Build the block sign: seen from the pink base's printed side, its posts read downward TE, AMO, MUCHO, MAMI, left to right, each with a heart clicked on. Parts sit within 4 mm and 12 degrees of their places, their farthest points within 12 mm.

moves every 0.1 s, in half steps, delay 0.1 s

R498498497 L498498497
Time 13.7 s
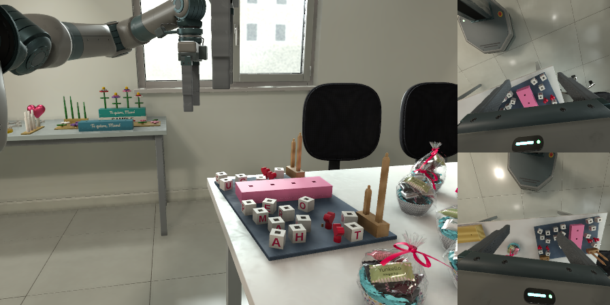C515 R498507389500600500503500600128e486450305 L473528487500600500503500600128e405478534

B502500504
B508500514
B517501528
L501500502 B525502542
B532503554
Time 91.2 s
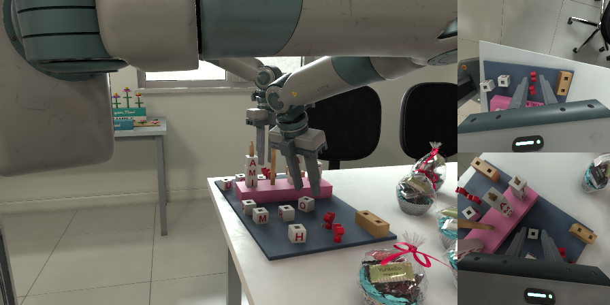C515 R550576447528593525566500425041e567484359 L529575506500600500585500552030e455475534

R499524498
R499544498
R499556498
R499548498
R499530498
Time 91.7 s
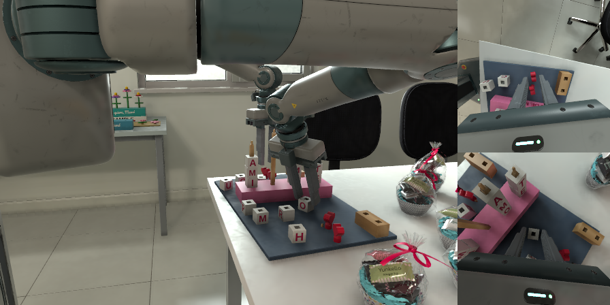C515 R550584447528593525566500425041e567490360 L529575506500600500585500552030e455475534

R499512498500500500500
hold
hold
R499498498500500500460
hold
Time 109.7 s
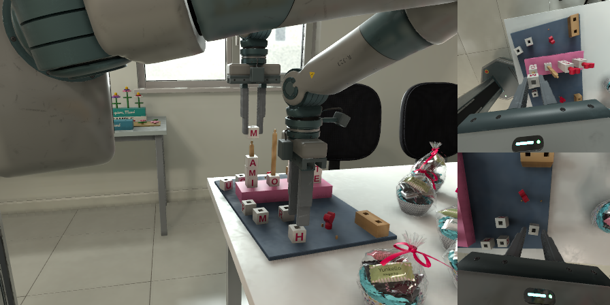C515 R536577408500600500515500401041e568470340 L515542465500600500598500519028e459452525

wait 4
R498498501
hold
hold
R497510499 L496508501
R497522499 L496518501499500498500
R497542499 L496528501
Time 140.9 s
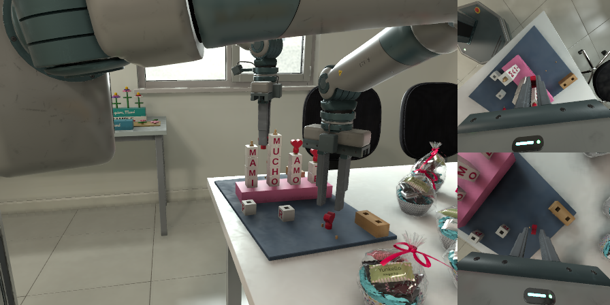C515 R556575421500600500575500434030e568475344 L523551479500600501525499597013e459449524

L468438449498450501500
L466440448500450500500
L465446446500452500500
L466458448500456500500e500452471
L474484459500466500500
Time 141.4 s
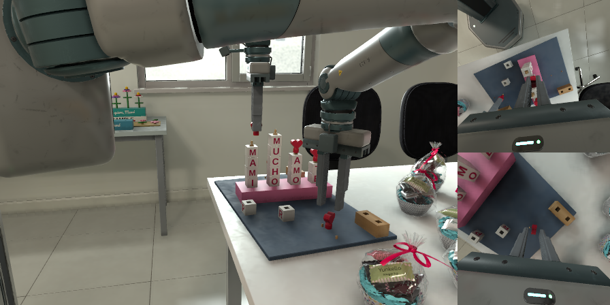C515 R556575421500600500575500434030e568475344 L517540469500600501490499600013e457438519

L482510474498478501500
L490520490
hold
hold
hold
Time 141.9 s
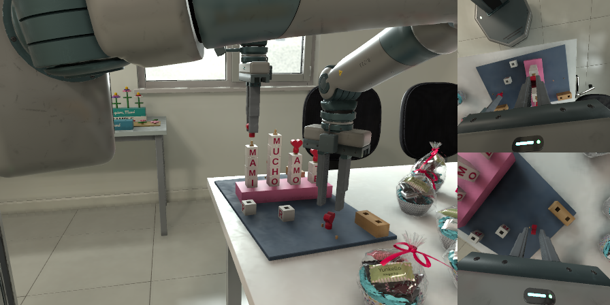C515 R556575422500600500575500434030e568475344 L515541466500600500481500598013e458437518

L496498498
hold
L497502499501500497500
L497508499
L497516499501500497500
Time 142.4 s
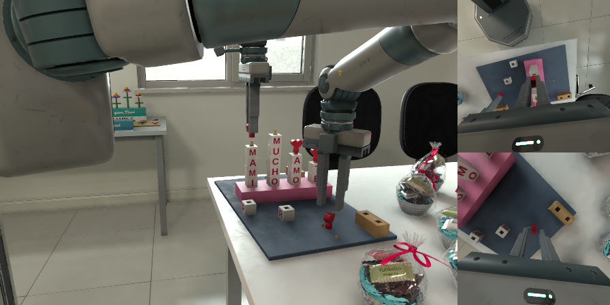C515 R556575421500600500575500434030e568475344 L515542465500600500481500598013e458437518

L497520499501500497500
R497506499 L500524500
R499520498 L500526500
R499536498 L497530499
R499550498 L497530499
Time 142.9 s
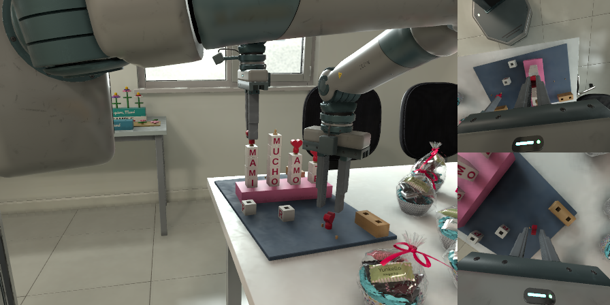C515 R556578421500600500575500434030e568476344 L515546465502600500481500598013e460440518

R499548498 L497532499
R499536498 L497534502
R501518502500500500470 L497532502
L495526503
L494520502
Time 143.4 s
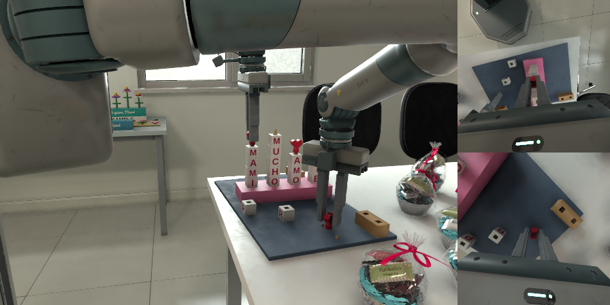C515 R556584421500600500575500434013e569481345 L515547465503600501481500598013e460440518

R498498501 L494510502
R498488501 L494506502498500501518e502502499
R498470501
R494450509500504500500 L496496501
R483434524500508500500 L496470498
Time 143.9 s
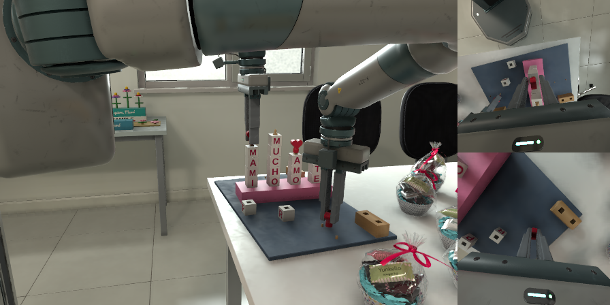C515 R556581422500600500575500434013e569479345 L515548466502600500481500598031e460440518

R470422548500518500500e494454543 L490452500
R458412570500528500500 L477440506
R453406586498536501500 L453444516
R448404594498540501500 L418456525
R446404598498542501500 L390476535e411480544
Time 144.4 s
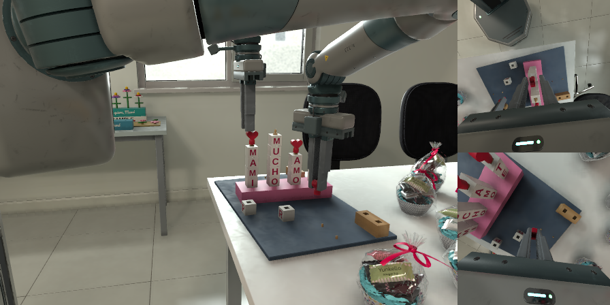C515 R549564435499600500561500421013e566468357 L509538467502600500481500598031e452434521

R444404599500542500500 L374496539
R444404599500542500500 L371510538
R444404599500542500500 L374522536
R448408597498542501500 L391526529501500502540
R447410595499540503500e450448590 L420526521501500502540e443542544
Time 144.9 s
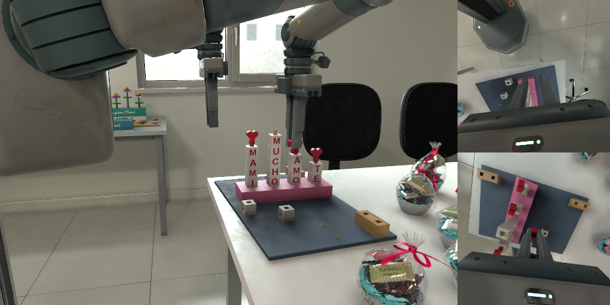C515 R538545456499600499534500406013e559457376 L484540475503600500481500598033e431435531

R453426583501532502500e452458579 L449520511501500502540e468544534
R464446564500522500500 L475512505501500502516
R477472540
hold
hold
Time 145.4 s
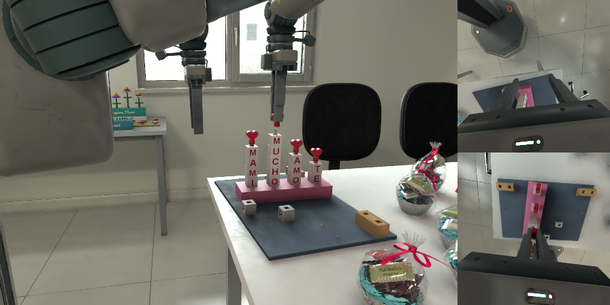C515 R531534469498600499519499402013e551451388 L477543477502600500481500598080e427440536

R499496498503500501500
hold
hold
R498506497
R495512496
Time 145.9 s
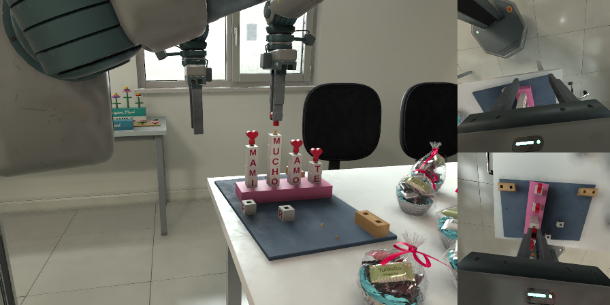C515 R531534469498600500519500402013e551451388 L477543477502600501481500598080e427440536

R497520495
R498522497
R498526497
R498528497
R498530497
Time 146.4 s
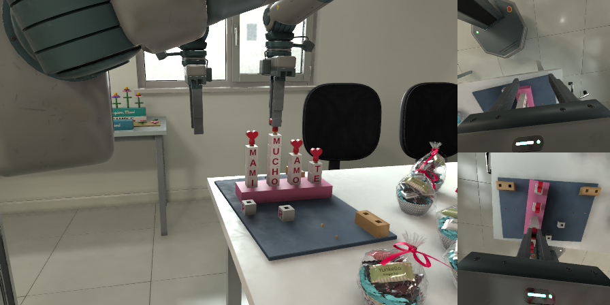C515 R530539469498600500519500402013e552453388 L477543477502600501481500598080e427440536

R498532497
R498534497
R501536497
R502528496
R502524496
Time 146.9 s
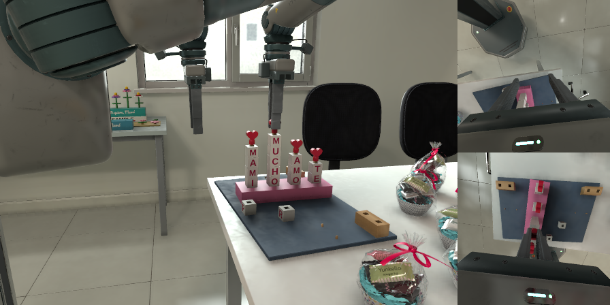C515 R530540469499600500519500402013e552454389 L477543477502600501481500598080e427440536

R499516496
R499508496498500501518
R499506496
hold
hold
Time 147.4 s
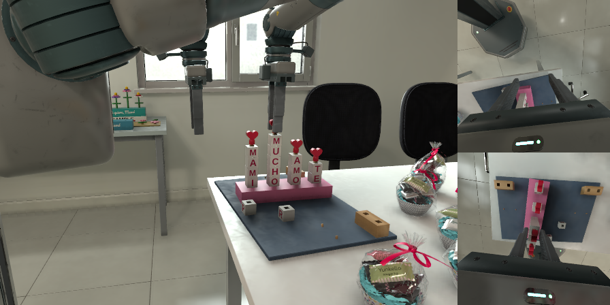C515 R530541469498600499519499402031e552455389 L478543477502600500481500598080e427440536

R497490495
R498480497
R502466496
R513452498
R529446497
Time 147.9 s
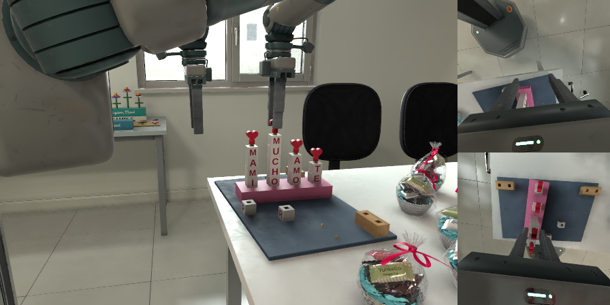C515 R531537469498600499519499402031e552453388 L477543477502600501481500598080e427440536

R561444494
R590448494 L499498496
R615452491
R625456491
R627460490
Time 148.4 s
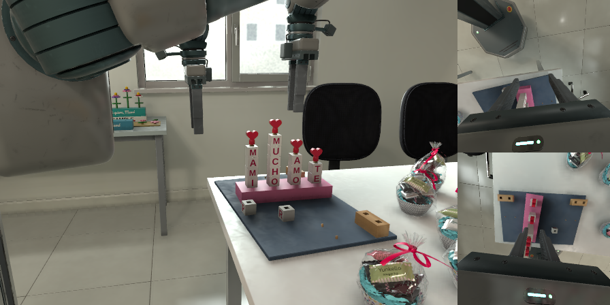C515 R548527468498600499519500402031e553451384 L477543477502600501481500598080e427440535

R620464490502502499540
R595478493502502499540
R566490493502500499528
R535500495
hold
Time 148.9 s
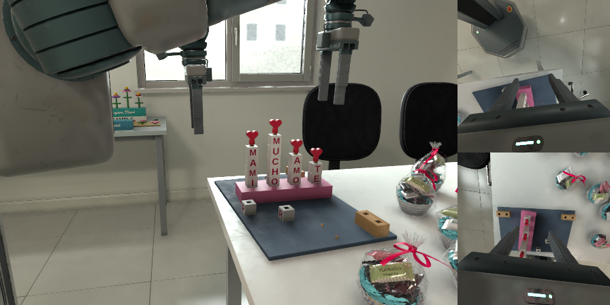C515 R567523467497600500519500402080e554453383 L477543477502600501481500598080e427440535

hold
R501498497
hold
hold
hold
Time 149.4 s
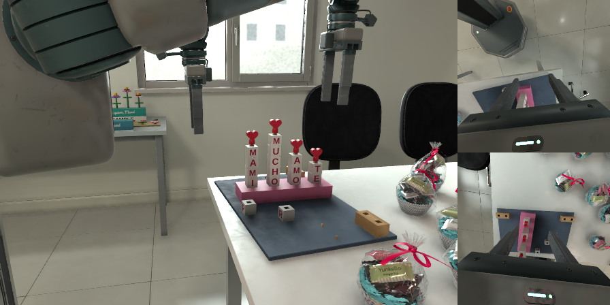C515 R568523467498600500519500402080e555453383 L477543477502600501481500598080e427440535

hold
hold
hold
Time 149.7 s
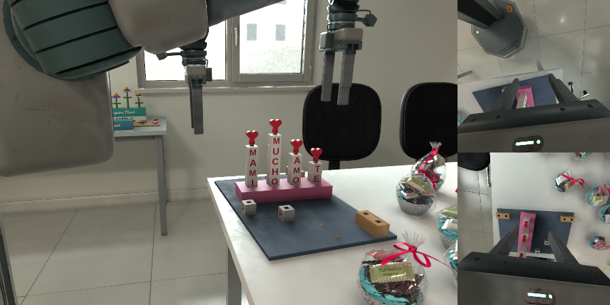C515 R568523467498600500519500402080e555453383 L477543477502600501481500598080e427440535

hold
R499498496
hold
hold
hold
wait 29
done
